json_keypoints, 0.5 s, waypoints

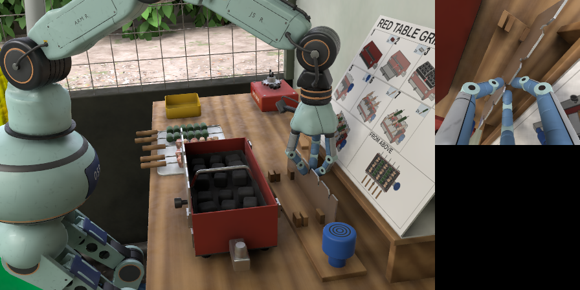R 556 -278 85, 0 1 -100, 100 3 0, 16, tips 0 -16 147, 14 8 146, -15 8 146. Base. Camera 279 -1024 507, 10 90 -42, 99 -13 -5
{"arm": {"points": [556.9, -279.1, 205.0, 538.2, -278.4, 85.1, 574.6, -277.3, 85.0], "thumb": [0.0, -16.1, 146.6], "index": [13.9, 7.6, 146.1], "middle": [-14.5, 8.2, 146.2]}, "base": [0.0, 0.0, 0.000]}

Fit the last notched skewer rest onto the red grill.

{"arm": {"points": [556.4, -278.6, 193.8, 539.4, -278.4, 73.9, 572.8, -277.3, 73.8], "thumb": [0.0, -14.7, 146.3], "index": [13.1, 6.9, 146.4], "middle": [-11.2, 6.5, 146.7]}, "base": [-0.1, 0.0, 0.000]}
